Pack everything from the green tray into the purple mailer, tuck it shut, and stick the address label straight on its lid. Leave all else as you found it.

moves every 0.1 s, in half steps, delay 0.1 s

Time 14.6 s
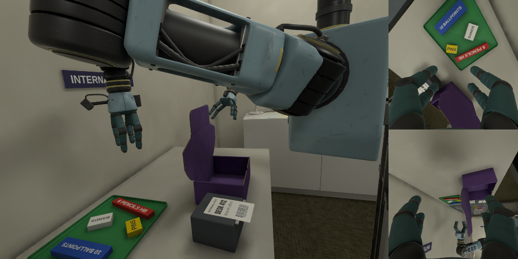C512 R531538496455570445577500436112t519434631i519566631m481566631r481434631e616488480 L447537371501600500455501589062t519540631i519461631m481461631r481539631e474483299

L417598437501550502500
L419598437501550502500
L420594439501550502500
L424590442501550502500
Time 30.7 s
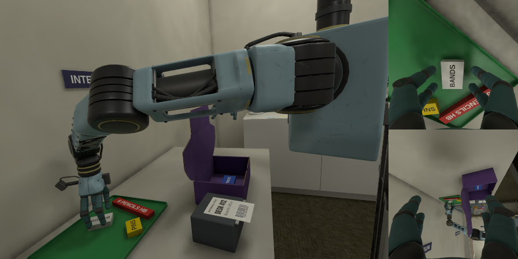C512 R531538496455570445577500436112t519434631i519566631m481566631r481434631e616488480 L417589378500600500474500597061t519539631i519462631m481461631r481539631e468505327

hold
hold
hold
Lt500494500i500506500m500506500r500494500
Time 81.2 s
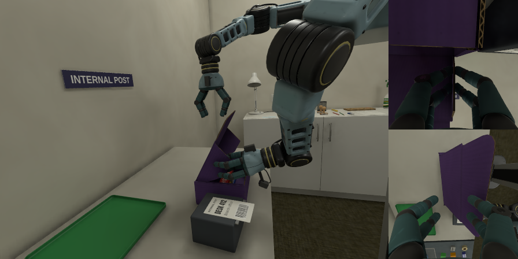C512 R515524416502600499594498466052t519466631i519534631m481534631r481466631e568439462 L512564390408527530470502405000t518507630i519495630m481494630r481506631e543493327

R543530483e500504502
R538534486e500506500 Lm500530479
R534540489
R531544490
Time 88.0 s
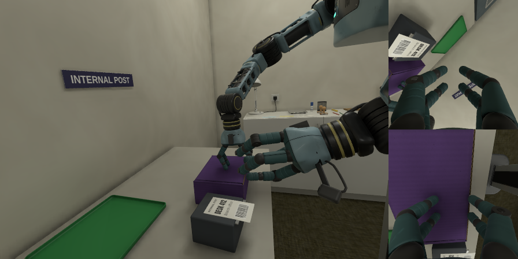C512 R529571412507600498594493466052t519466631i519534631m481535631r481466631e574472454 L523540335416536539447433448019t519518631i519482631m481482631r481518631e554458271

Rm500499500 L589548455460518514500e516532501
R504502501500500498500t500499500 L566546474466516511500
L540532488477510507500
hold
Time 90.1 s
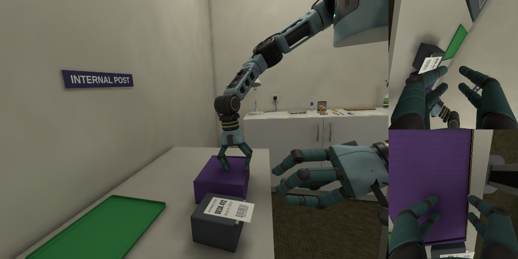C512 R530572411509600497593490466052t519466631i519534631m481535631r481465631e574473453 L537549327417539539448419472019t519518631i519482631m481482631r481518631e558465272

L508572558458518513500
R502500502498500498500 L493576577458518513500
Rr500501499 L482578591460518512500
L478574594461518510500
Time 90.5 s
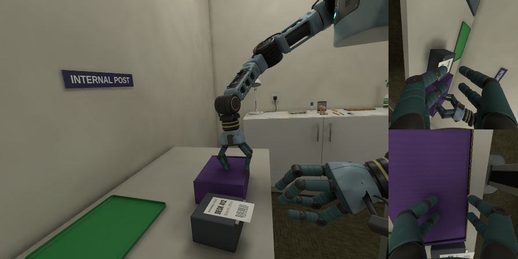C512 R530572411509599496593490466052t519466631i519534631m481535631r481465631e574473453 L538561336418542539453412497019t519518631i519482631m481482631r481518631e555477281

L478564584465514509500e484560571
L483550567473510506500
L490530541482506504500
Rt500501500r500500501
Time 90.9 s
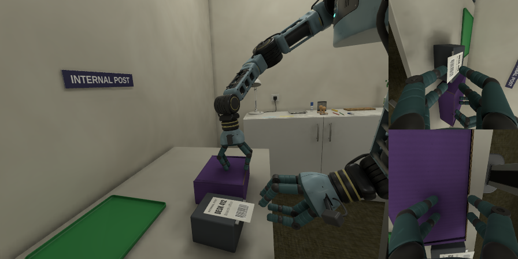C512 R530572411510599496593489466052t519466631i519534631m481535631r481466630e574473453 L534571349418544537459410516019t519518631i519482631m481482631r481518631e554486291

hold
hold
hold
hold
R502504502
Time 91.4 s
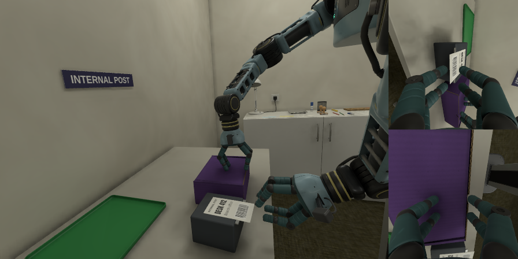C512 R530572411510599496593489466051t519466631i519534631m481535631r481466631e574473453 L534572350419545537459411519019t519518631i519482631m481482631r481518631e553486291

hold
R504506499
R504508499t500499500
R502500502500500500500
Rr500499500
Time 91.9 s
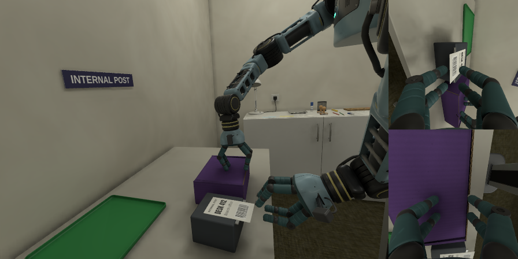C512 R530572411509600496593490466051t519467631i519534631m481535631r481466631e574474453 L534572350419545537459411519019t519518631i519482631m481482631r481518631e553486291

Rt500499501
hold
hold
hold
R504480501t500498500
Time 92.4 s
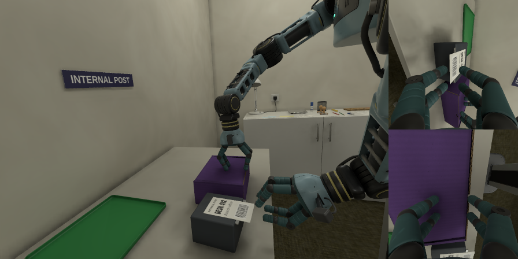C512 R529572412509600496593490466051t519467631i519534631m481535631r481466631e574473453 L534572350419545537459411519019t519518631i519482631m481482631r481518631e553486291

R502462502
R489444506501500504500t500499500
R476438513504500507500t500501500
R463440520507500513500
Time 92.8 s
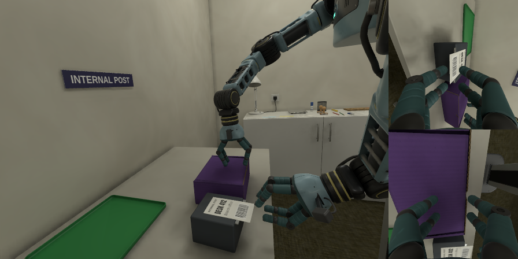C512 R528565412508600497594492466053t519465631i519534631m481535631r481466631e573469457 L534572350419545537459411519019t519518631i519482631m481482631r481518631e553486291

R454446524507500517500t500506500i500494500m500494500r500506500 L500500502
R448450527508500519500t500512500i500488500m500488500r500512500 L493508504
R444452528506500519500t500512500i500488500m500488500r500512500 L485514507
R445454530506500521500t500513500i500487500m500488500r500512500e489468508 L476518511
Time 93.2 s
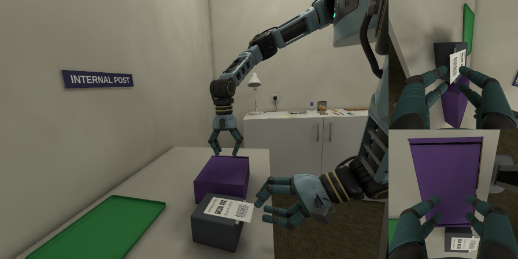C512 R520556416498600501594502466034t519475632i519525631m481526631r481474631e572464459 L532573350419545537459411519019t519518631i519482631m481482631r481518631e553487292

R444454528506500521500i500489500m500488500r500512500e489468504 L472520514
R448456527508500519500t500506500i500494500m500495500r500505500 L470518514
R454460524507500517500t500505500i500495500m500495500r500505500 L472516514
R469472517t500503499i500496499m500497499r500503499
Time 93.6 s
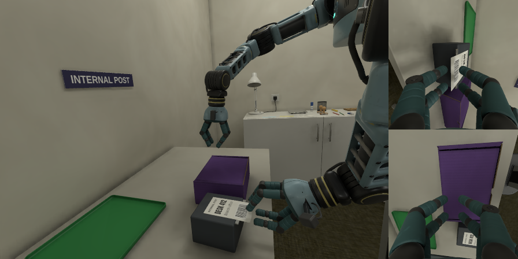C512 R510549420488599505593513466016t519484631i519516631m481517631r481483631e570459460 L528576352419545537459411519019t519518631i519482631m481482631r481518631e553488295

Rt500506498i500491497m500492497r500508497 L491504506500500498500
R497494505501500504500t500501500i500499500m500498500r500502500
hold
hold
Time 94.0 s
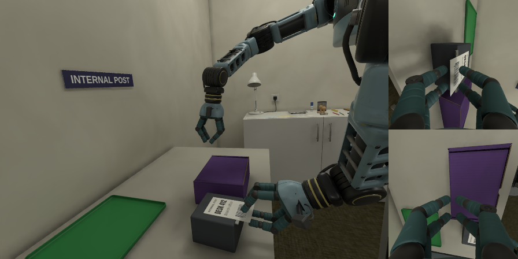C512 R508547422485599506593517466009t519487631i519512631m481513630r481487630e570458461 L526577353419546537458411519019t519518631i519482631m481482631r481518631e552488295

Lt500496500i500505500m500505500r500495500
hold
Lr500495500
Lt500496500i500505500m500505500r500495500
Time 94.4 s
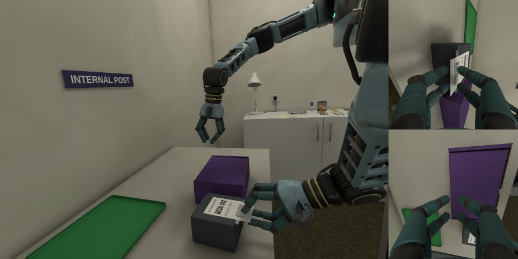C512 R508547422484599506593517466011t519486631i519514631m481514631r481486631e570458461 L526577353419546537458411519012t519514631i519486631m481486631r481514631e552488295

Lt500496500i500505500m500505500r500495500
Lt500496500m500505500r500495500
Lt500496500i500505500m500505500r500495500
Lt500496500i500505500m500505500r500495500
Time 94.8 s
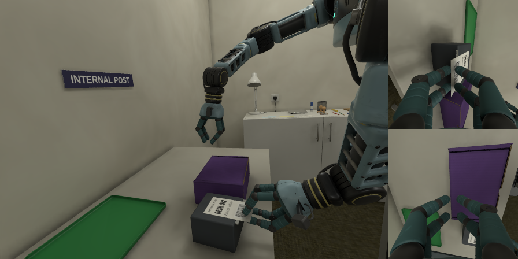C512 R508547422484599506593517466011t519486631i519514631m481514631r481486631e570458461 L526577353419546537458411519003t519510631i519491631m481491631r481509631e552488295

Lt500496500m500505500r500495500
Lt500498500i500501500m500500499r500500499
Lt500498498i500505497m500505497r500494497
Lt500495497i500510495m500510495r500489495
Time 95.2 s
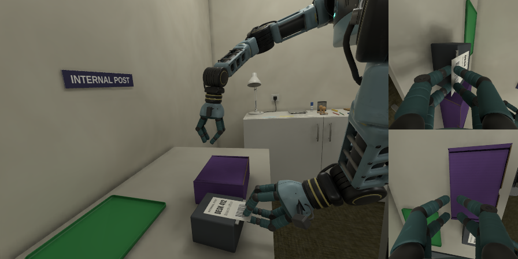C512 R508547422484599506593517466011t519486631i519514631m481514631r481486631e570458461 L526577353419546537458411519000t518508631i519492631m481492631r481508631e552488295

L502496500t500493496i500513493m500514493r500486493
L504482499i500512494m500512494
L504464499
L504448499m500511495
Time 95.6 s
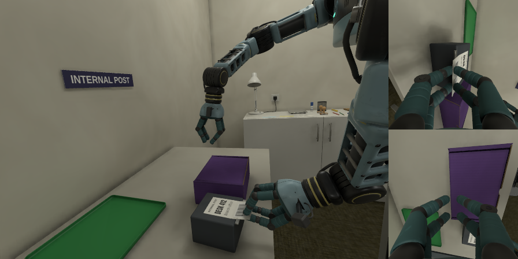C512 R508548422484599506593517466011t519486631i519514631m481514631r481486631e570458461 L526575353419546537458411519000t518507630i519495630m481494630r481507631e552487294

L504438499i500510495
L502434502
L502434502
L500436502
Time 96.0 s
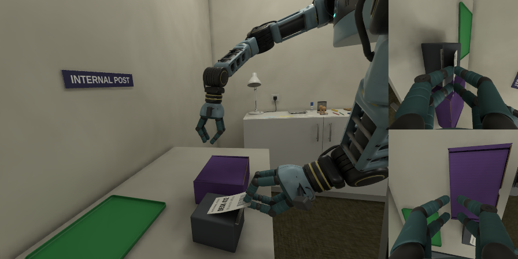C512 R508547422484599506593517466011t519486631i519514631m481514631r481486631e570458461 L526565353419546536458411519000t519507630i519495630m481495630r481506631e550481288

L500442502
L500460502
hold
L502490502
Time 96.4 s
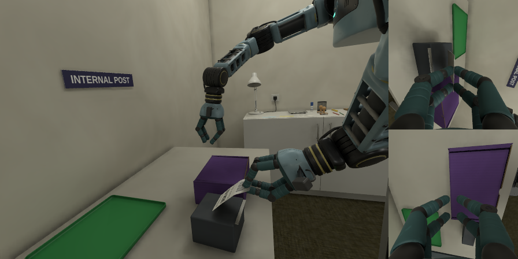C512 R508548422484599506593517466011t519486631i519514631m481514631r481486631e570458461 L526558353419546536458411519000t519507630i519495630m481495630r481506631e550477285

hold
hold
hold
hold
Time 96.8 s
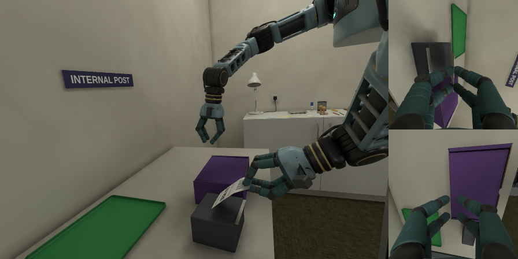C512 R508547422484599506593517466011t519486631i519514631m481514631r481486631e570458461 L526558353419546537458411519000t519507630i519495630m481495630r481506631e550477285

hold
hold
R505498503
hold
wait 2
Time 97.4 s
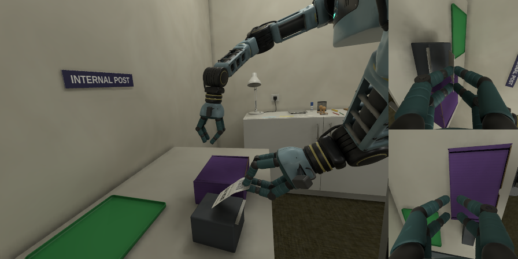C512 R508547422484599506593517466011t519486631i519514631m481514631r481486631e570458461 L526558353419546537458411519000t519507630i519495630m481495630r481506631e550477285

hold
L503488524e490504512
L502478549500498502500e484512524
L503466585
L504460611500496500500
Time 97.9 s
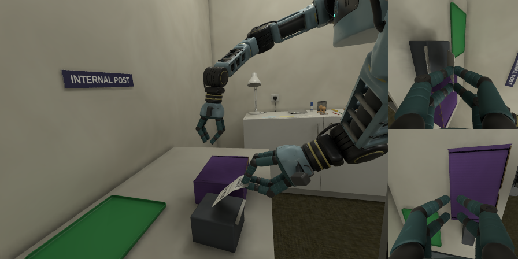C512 R508547422484599506593517466011t519486631i519514631m481514631r481486631e570458461 L526556357419546536458411518000t519507630i519495630m481495630r481506631e549479288

L504464632500496500500
L504472640500494500500
L505486644e488558611
L505494646500494500500e494556622
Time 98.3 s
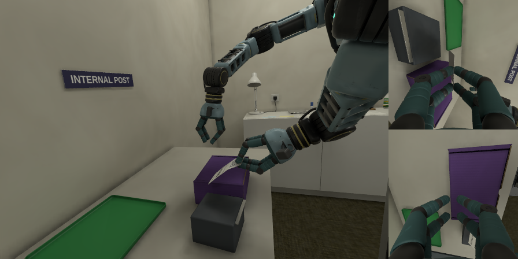C512 R508547422484599506593517466011t519486631i519514631m481514631r481486631e570458461 L526551377418545534458411517000t519507630i519495630m481495630r481506631e546487301

L503502646500494500500i500509496m500510496r500486493e503550628
L505504646e514544630
L505508636500496500500e519536623
R502504500 L506512619500496500500
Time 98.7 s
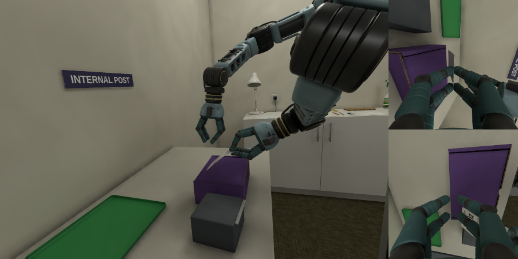C512 R508547422484599506593517466011t519486631i519514631m481514631r481486631e570458461 L526551401416545531458411516000t519507630i519495630m481494630r481506631e547495322

R502522500 L505522585
R500546500 L508534551
R500574498 L511542522
R498590498500498502500 L513548505
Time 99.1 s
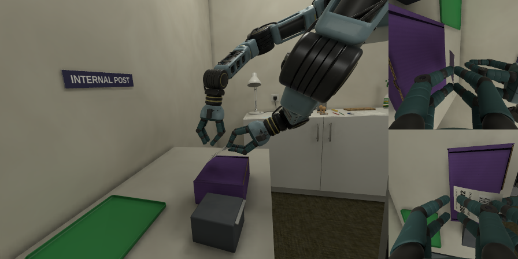C512 R508552422485599506593516466011t519486631i519514631m481514631r481486631e571462458 L527555415416545529458411515000t519507630i519495630m481494630r481506631e552498333

R498590498 L515550495
R500580500 L521550492
R502560500 L519546492
R502542500 L519542494
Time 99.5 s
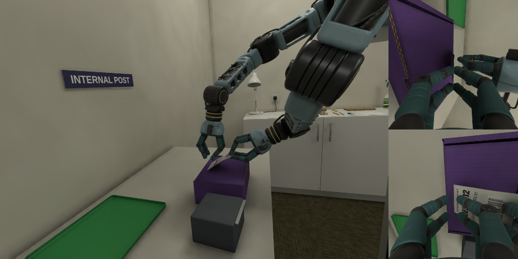C512 R507566422484599506593517467011t519486631i519514631m481514631r481486631e573471450 L529563414416545530458411515000t519507630i519495630m481494630r481506631e556500336

R502530500 L513530495
R502526502
R502518500 L504506499
hold
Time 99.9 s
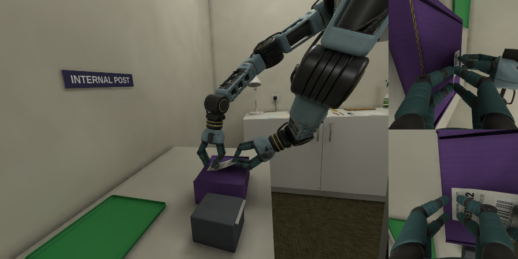C512 R507571422484599506593517467011t519486631i519513631m481514631r481486631e574474446 L531568414416545530458411515000t519507630i519495630m481494630r481506631e558501337

hold
Rm500501501
Ri500502501
hold
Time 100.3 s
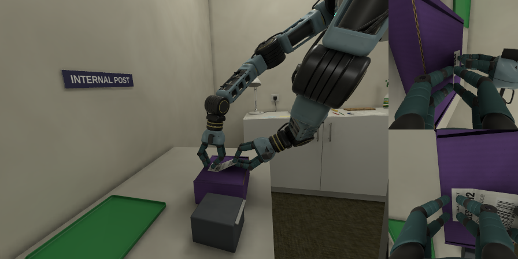C512 R507572422484599506593517467010t519486631i519513630m481513630r481486631e574475446 L531568414416545530458411515000t519507630i519495630m481495630r481506631e558501337

Ri500503501 Lt500497499i500505498m500505498r500493497
Lt500501500i500501500m500499500r500499500
Rm500502502 Lt500502500i500498500m500498500r500502500
Lt500504500i500496500m500496500r500504500
Ri500504502 Lt500504500i500495500m500495500r500505500
Lm500496500r500504500
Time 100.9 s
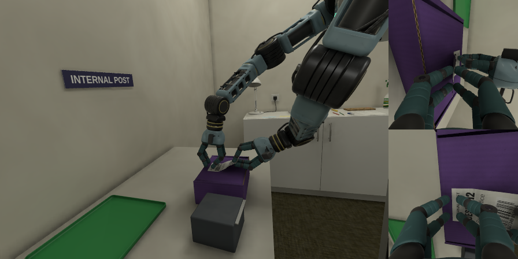C512 R507571422484599506593517467010t519486631i519513630m481513631r481486631e574475446 L531568414416545530458411515002t519510630i519492630m481492631r481509631e558501337

Lt500501500m500497500
Rm500503502
Ri500504502 L502498500t500499500
Ri500505502 L504498499
